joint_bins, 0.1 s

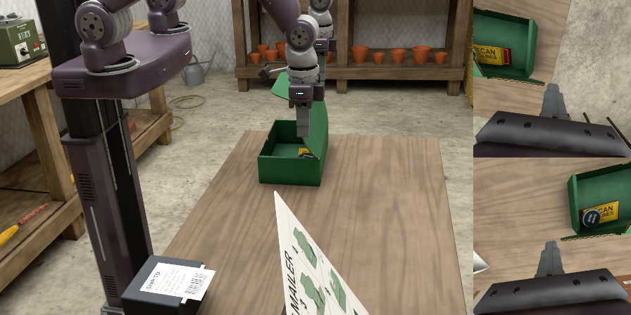R joints 1 50 3 90 0 36 0, 523 -200 191, 0 -1 -100, 1 100 -1, 0. L joints 2 58 -12 99 0 35 -2, 519 203 193, -1 0 -100, -1 100 0, 0. Torso joints 827. Base. Camera 665 -1201 640, -26 85 -45, 96 25 -8

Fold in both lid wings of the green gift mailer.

127 128 129 129 128 127 129 0 127 128 129 129 128 127 129 0 128 128 128 128
